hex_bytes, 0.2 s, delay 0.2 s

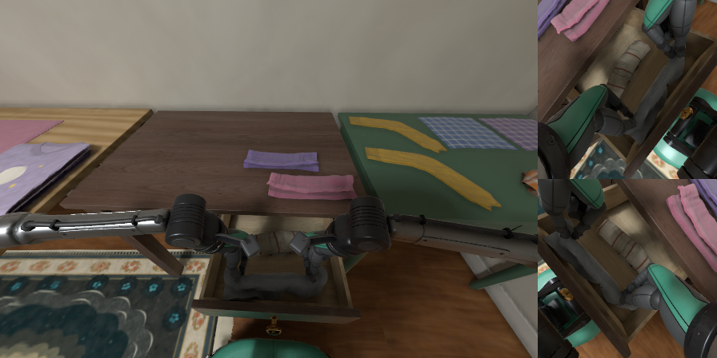R 93 454 132, -2 89 -46, -31 43 84, 0, tips 15 40 126, 16 56 127, 7 45 63, -11 43 56, -22 42 51. L -74 453 136, -2 89 -45, -42 -42 -80, 0, tips 17 -35 126, 17 -52 126, 6 -45 62, -10 -43 56, -22 -42 51. Base. Head 3 32. Camera 1196, -1 72 70, 100 1 0

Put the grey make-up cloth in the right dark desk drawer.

7CD87E8167DF7F67FFFFF8008008008008008008008008008008008008008008007D978681C83080380BFFF800800800800800800800800800800800800800800800800800800800800
